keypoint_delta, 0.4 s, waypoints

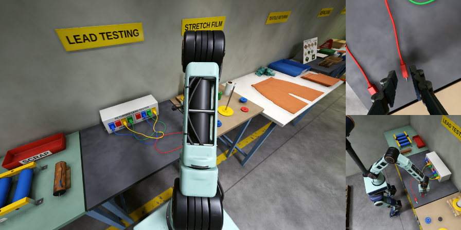R 87 630 566, -1 100 0, -29 0 96, 29. Base. Camera 682, 0 68 73, 100 0 0

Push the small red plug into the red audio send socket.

R498527500490500528508501473
